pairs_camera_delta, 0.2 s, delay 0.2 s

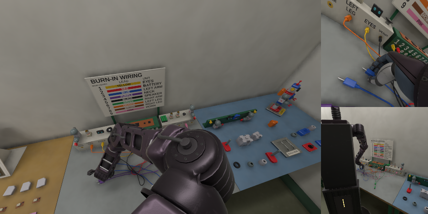R -294 353 745, -10 69 72, 2 -72 69, 16, tips 13 25 105, 20 52 106, 5 53 105, -9 34 56, -18 33 50. Base. Head -60 46. Camera 795, 0 -69 -72

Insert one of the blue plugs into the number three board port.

position x=+0 y=+1 z=+0 rotation rx=-0.1 ry=+0.0 rz=+0.0 grip=-16 thumb thumb_x=+0 thumb_y=+5 thumb_z=+0 index index_x=+0 index_y=-6 index_z=+0 middle middle_x=+0 middle_y=-7 middle_z=+0 ring ring_x=+0 ring_y=+0 ring_z=+0 little little_x=+0 little_y=+0 little_z=+0 | base forward=+0 left=+0 turn_left=+0.0 | head pan=+0.1 tilt=+0.0
